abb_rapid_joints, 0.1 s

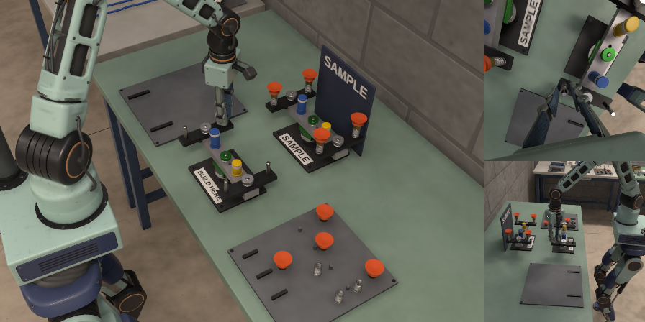R joints -42 32 -24 106 17 45 56, 466 188 978, 0 0 -100, -73 -69 0, 29. Torso joints 416. Base. Camera 32 -833 1935, 30 63 -72, 90 -43 0
MoveAbsJ [-42.0,31.6,-23.6,106.5,17.2,45.4,55.8], vmax, fine, tool0;
g_MoveTo 28.5;
Set_torso [415.5];
Set_base [0.0,0.0,0.0];

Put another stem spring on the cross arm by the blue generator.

MoveAbsJ [-42.1,31.2,-23.8,106.4,16.9,45.9,56.0], vmax, fine, tool0;
Set_base [0.1,0.0,0.0];
